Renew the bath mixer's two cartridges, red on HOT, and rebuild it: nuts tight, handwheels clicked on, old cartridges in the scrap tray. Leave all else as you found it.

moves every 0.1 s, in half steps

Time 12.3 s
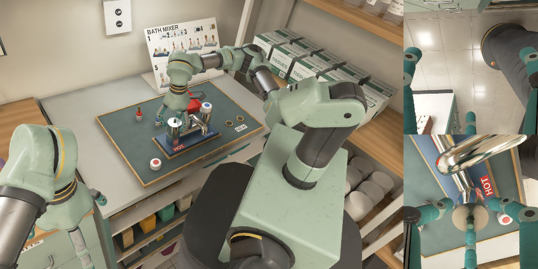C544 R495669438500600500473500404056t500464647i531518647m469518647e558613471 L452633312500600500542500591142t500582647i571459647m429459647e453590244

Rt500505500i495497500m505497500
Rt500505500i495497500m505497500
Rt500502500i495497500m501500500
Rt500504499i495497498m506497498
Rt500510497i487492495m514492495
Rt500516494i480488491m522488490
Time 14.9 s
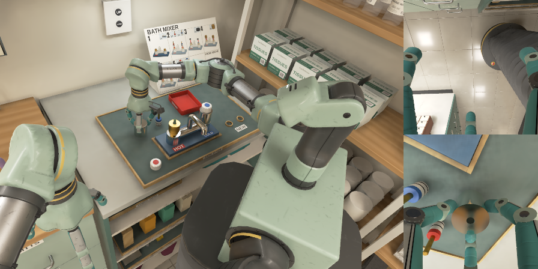C544 R462684448500600499416500445046t500469646i526515647m473515646e532625460 L452633312500600500542500591142t500582647i571459647m429459647e453590243

hold
R502500499
Ri479490491m520487491
hold
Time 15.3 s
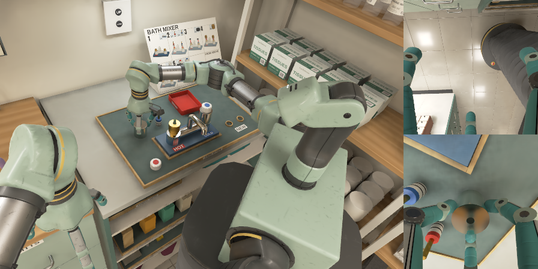C544 R462686448500600500416500446046t500469646i526515647m473515646e532625460 L452633312500600500542500591142t500582647i571459647m429459647e453590243

Rt500512496i484492494m515490494
R502498499500502500500t500504499i495497499m506497499
Rt500499500i501500500m500501500
Rt500498500i502501500m499501500
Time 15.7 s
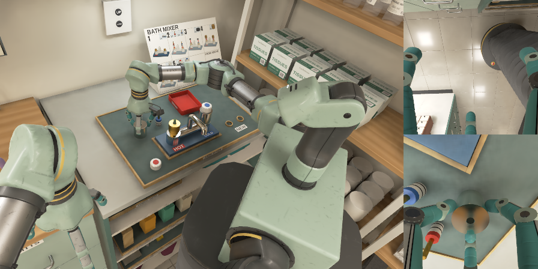C544 R462686448500600500416500446049t500467647i528516647m472516647e532625460 L452633312500600500542500591142t500582647i571459647m429459647e453590244

R502494499500502500500t500497500i503501500m498502500
R502474499500504500500t500496500i504502500m497502500
R508446498500508500500t500495500i505503500m495503500
R529408491500510500500m496502500
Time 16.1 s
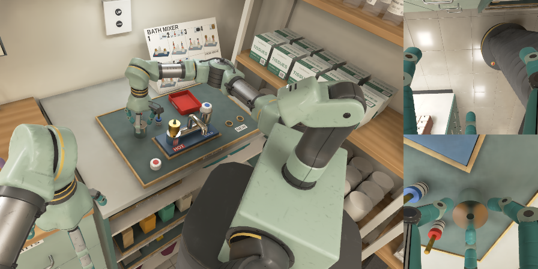C544 R462682448500600500414500448058t500463647i532518647m468518647e532624460 L452633312500600500542500591142t500582647i571459647m429459647e453590244

R559382483500514500500
R596374472500514500500
R628382463500516500500
R648404457500516500500
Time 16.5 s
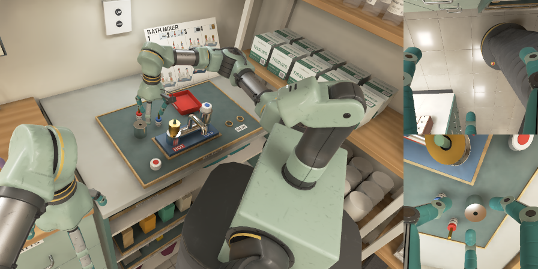C544 R475664444499600500411499455061t500461647i533519647m466519647e540615465 L452633312500600500542500591142t500582647i571459647m429459647e453590243

R654432456499516498500
R626482464499516498500
R590530473499516498500
R553562484499516498500
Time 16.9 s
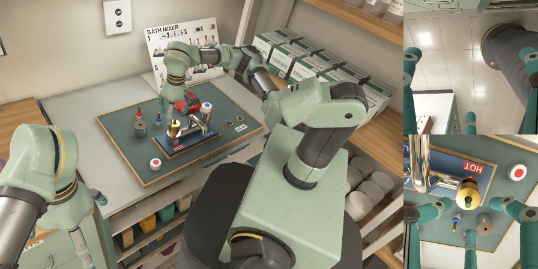C544 R492660439499600500408499461061t500461647i533520647m466519647e555614470 L452633312500600500542500591142t500582647i571459647m429459647e453590244

R525570491499514498500
R511552496499510498500
hold
R503510498
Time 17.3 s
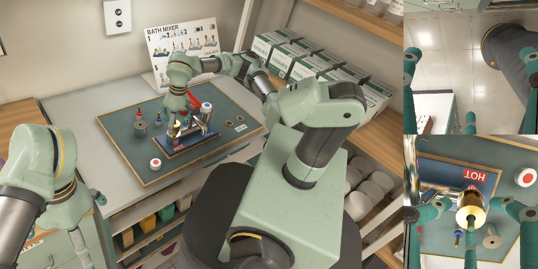C544 R495670438500600500405500467061t500461647i533520647m466519647e557619471 L452633312500600500542500591142t500582647i571459647m429459647e453590244

hold
hold
hold
Rt500504500i496497500m505498500
R502498499500498500500t500512500i489494500m511494500
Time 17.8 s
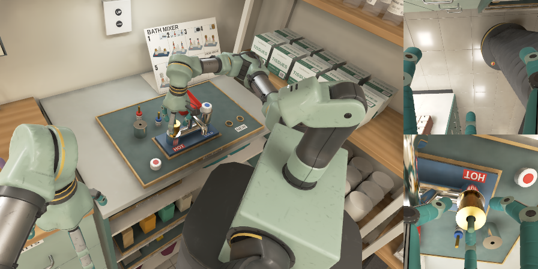C544 R495670438500600500405500468060t500462647i533519647m467519647e557620471 L452633312500600500542500591142t500582647i571459647m429459647e453590244

Rt500512500i489494500m511494500
Rt500512500i489494500m511493500
Rt500504499i494496498m507496498
Rt500518492i476486487m524486486
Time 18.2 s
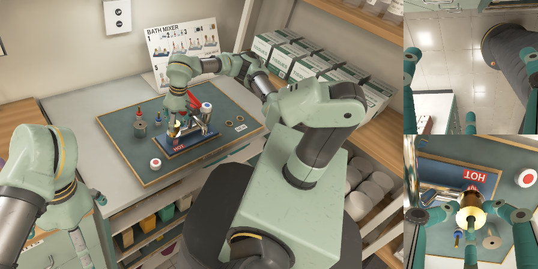C544 R495670438500600500406500467038t500473647i524514648m476514648e557619471 L452633312500600500542500591142t500582647i571459647m429459647e453590244

R502498499t500532481i462477470m539477469
R502498499500498500500t500538475i456474460m544474459
R502496499501484502500t500537476i457475461m543475461
R502494499501466502500t500536477m543475462
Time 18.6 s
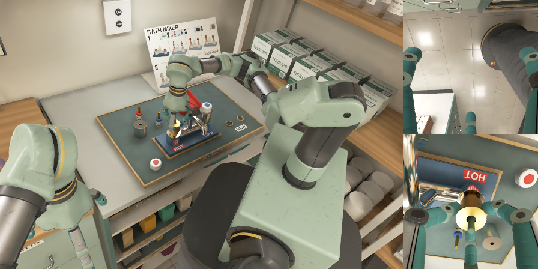C544 R495670438500600500406500466034t500475646i522514646m478513646e557620471 L452633312500600500542500591142t500582647i571459647m429459647e453590244

R501494497501438502500i458474462
R499494498501412502500m544476462
R500494500500382500500i461471463m545479462e497472502
R500494500500358500500i463468464m547482462
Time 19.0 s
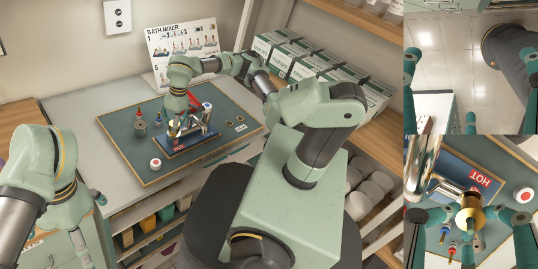C544 R495670438500600500425500434035t500476645i517518645m474507646e557618471 L452633312500600500542500591142t500582647i571459647m429459647e453590244

R500494500500342500500i465467464m548484462
R500494500501334502500
R502494499501332502500
R503494498500330500500t500533479i463470466m544481466
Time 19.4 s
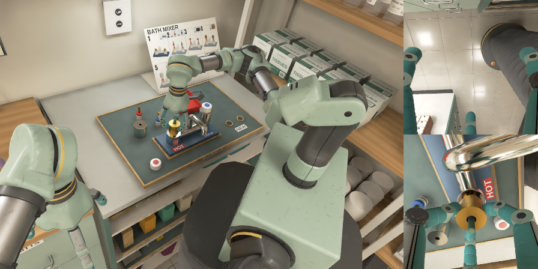C544 R495670438500600500486500401034t500476645i521515646m478512646e558613471 L452633312500600500542500591142t500582647i571459647m429459647e453590244

R503494498500330500500t500528484i467473474m538483474
R503494498500330500500t500529484i466473473m538483473
R503494498500330500500t500532480i462471467m541481468
R504494500500332500500t500536477i458470461m543479463
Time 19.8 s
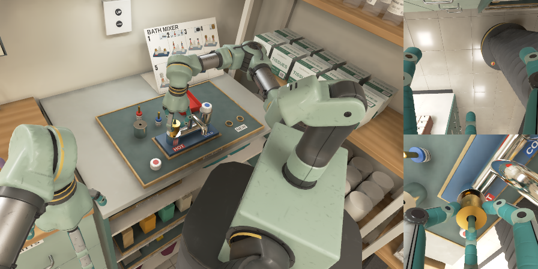C544 R495670438500600500574500433035t500475645i523514646m479513646e558609471 L452633312500600500542500591142t500582647i571459647m429459647e453590243

R504494500500332500500m543478463e498468497
R503494501500332500500
R503494501501332502500i458471462
R503494501501330502500
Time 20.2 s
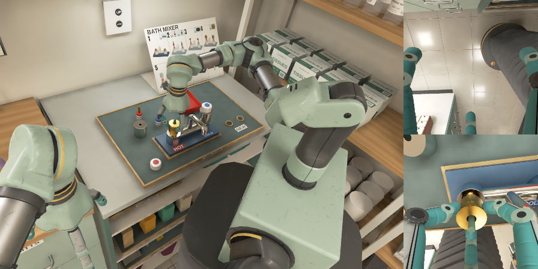C544 R495670438500600500599500513034t500475645i523513646m480513646e557605470 L452633312500600500542500591142t500582647i571459647m429459647e453590243

R501494502500330500500
R501494502500330500500
R501494502500332500500
R501494502500332500500
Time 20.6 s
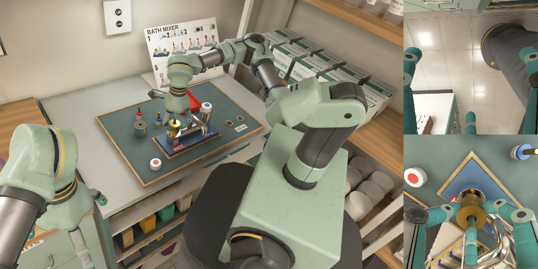C544 R495670438500600500554500584034t500475645i523513646m480513646e558602470 L452633312500600500542500591142t500582647i571459647m429459647e453590244

R500494500500332500500
R500494500500330500500
R498494501500330500500e492474493
R499494498500330500500
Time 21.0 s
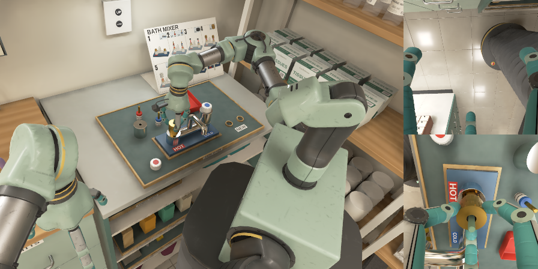C544 R495670438500600500482500598034t500475645i523513646m480513646e558599469 L452633312500600500542500591142t500582647i571459647m429459647e453590244

R499494498500330500500
R499494498501338502500
R499494498500380500500
R500494496500426500500
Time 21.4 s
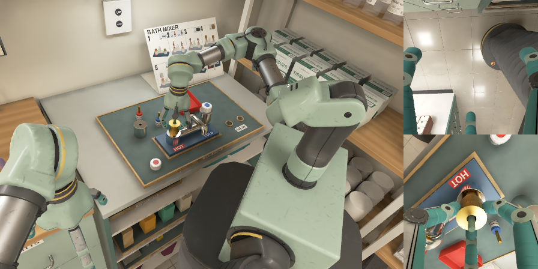C544 R495670438500600500414500551034t500475645i523513646m480513645e558596468 L452633312500600500542500591142t500582647i571459647m429459647e453590244

hold
hold
hold
hold
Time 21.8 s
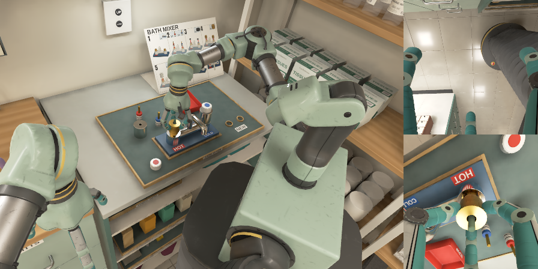C544 R495670439500600500405500530034t500475645i523513646m480513645e557596468 L452633312500600500542500591142t500582647i571459647m429459647e453590244

R500494496503502501500t500528485i465477475m535482476
Rt500510496i487490494m513493494
R500494496503504501500t500499500i500500501m499500500
R500496496500510500500t500498500i501501500m499501500
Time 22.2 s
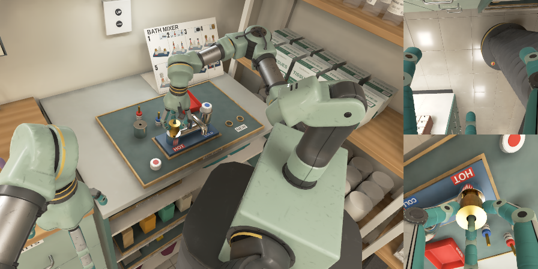C544 R495670439500600500405500531037t500474646i524514646m479513646e557595468 L452633312500600500542500591142t500582647i571459647m429459647e453590244

R500496496500550500500t500498500i502501500m498502500
R501498497500594500500t500497500i503502500m498502500
R502498499500634500500i503502500
R502498499500654500500m499500499
